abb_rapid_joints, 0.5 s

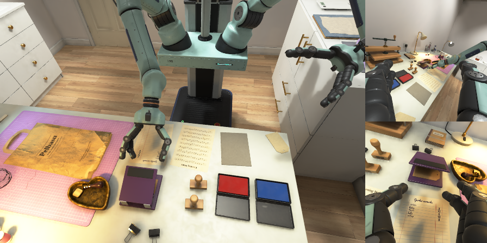R joints -8 51 1 95 60 -28 27, 831 -119 63, 76 2 -65, 13 -99 11, 102, tips 0 -56 177, 15 85 178, -15 53 178. L joints 30 26 -12 95 43 103 -54, 632 382 315, 57 -82 -8, -76 -56 34, 152, tips 0 92 177, 15 -91 178, -15 -91 178. Torso joints 416. Camera 1194 114 700, -64 -16 -75, -18 98 -5
T_ROB_R: MoveAbsJ [-8.4,51.3,0.7,94.7,59.5,-27.7,27.4], vmax, fine, tool0;
T_ROB_R: g_MoveTo 102.3;
T_ROB_R: Set_thumb [0.0,-56.1,176.5];
T_ROB_R: Set_index [15.2,84.7,177.9];
T_ROB_R: Set_middle [-15.2,52.5,178.3];
T_ROB_L: MoveAbsJ [29.8,25.8,-12.5,94.7,42.6,102.7,-54.4], vmax, fine, tool0;
T_ROB_L: g_MoveTo 152.3;
T_ROB_L: Set_thumb [0.0,92.1,176.5];
T_ROB_L: Set_index [15.2,-90.6,178.0];
T_ROB_L: Set_middle [-15.2,-90.6,178.0];
Set_torso [416.1];

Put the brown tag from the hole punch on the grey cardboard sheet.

T_ROB_R: MoveAbsJ [-8.8,54.5,-1.1,89.3,61.2,-24.6,24.1], vmax, fine, tool0;
T_ROB_R: g_MoveTo 102.4;
T_ROB_R: Set_thumb [0.0,-56.0,176.8];
T_ROB_R: Set_index [15.2,84.9,177.7];
T_ROB_R: Set_middle [-15.2,52.3,178.6];
